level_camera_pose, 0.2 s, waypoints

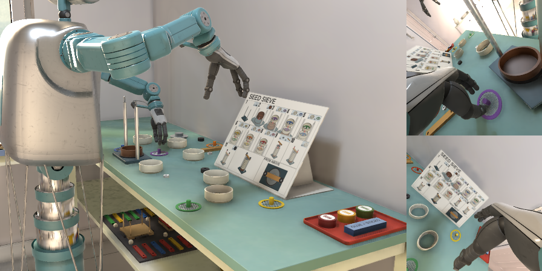R 62 174 1354, 0 100 0, 88 0 48, 96, tips 15 -12 123, 21 106 124, 4 106 125. L -187 455 1984, 0 100 -1, -48 1 88, 38, tips 15 -20 124, 24 -74 126, 7 -73 125. Base. Camera 1273, 0 21 98, 100 0 0
R516544589500600500588500548096t500500500i500500500m500500500 L453614746500600499452501588038t500500500i500500500m500500500 B500500500

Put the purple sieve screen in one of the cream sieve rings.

L453614746500600500452501587038
